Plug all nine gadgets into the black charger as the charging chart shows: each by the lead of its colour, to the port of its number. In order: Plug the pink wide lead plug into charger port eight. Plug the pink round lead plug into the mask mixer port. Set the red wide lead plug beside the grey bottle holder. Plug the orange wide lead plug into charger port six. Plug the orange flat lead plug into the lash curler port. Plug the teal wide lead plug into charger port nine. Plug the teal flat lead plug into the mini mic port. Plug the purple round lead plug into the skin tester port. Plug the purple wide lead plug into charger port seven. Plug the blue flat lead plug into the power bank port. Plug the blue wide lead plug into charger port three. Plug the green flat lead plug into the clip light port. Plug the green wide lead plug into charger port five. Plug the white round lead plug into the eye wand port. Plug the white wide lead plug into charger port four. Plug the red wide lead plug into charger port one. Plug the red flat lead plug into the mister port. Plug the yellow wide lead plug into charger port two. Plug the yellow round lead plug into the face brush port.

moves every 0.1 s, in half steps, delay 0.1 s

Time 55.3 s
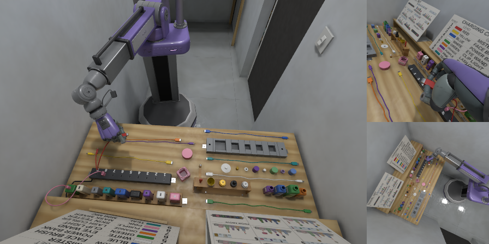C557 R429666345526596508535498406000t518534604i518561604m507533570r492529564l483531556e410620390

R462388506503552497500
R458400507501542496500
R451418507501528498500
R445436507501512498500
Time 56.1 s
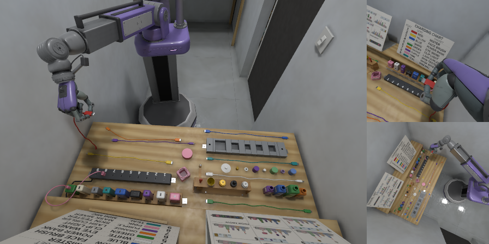C557 R407630347531595497490500400000t518534604i519561604m507533570r492529564l483531556e400590399

R456478506r500500499
R471490505
R484496503i501494497
hold
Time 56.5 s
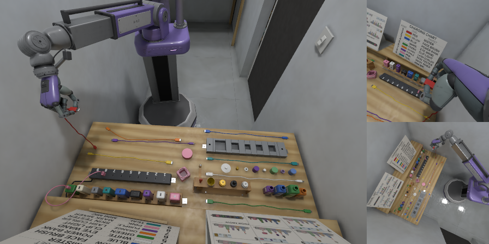C557 R397626348532595497490500400000t518534604i519561605m507533570r492529564l483531556e392586399

hold
hold
hold
hold
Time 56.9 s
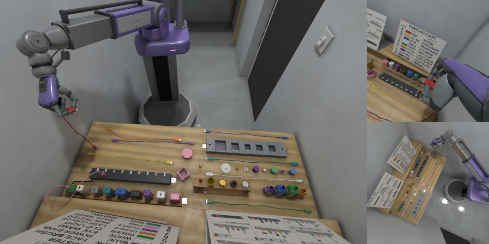C557 R397626348531595497490500400000t518534604i519561605m507533570r492529564l483531556e391586399

hold
hold
R491496514
R482494523
R480490529
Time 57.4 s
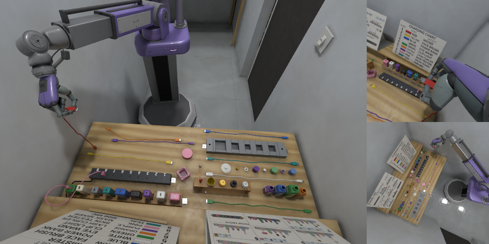C557 R397626348531595497490500400000t518534604i519561605m507533570r492529564l483531556e390586400

R483484526
R491474516
R497464508
R508450509
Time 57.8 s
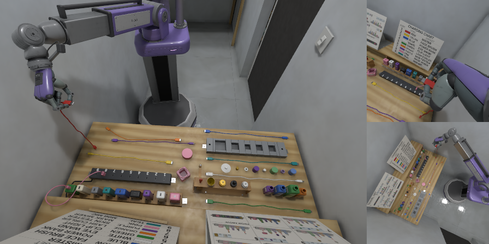C557 R393623353531595497490500400000t518534604i519561605m507533570r492529564l483531556e388583404

R516442516
R525446525
R534460532t500506496i501493496
R542480539t500505497i501493497
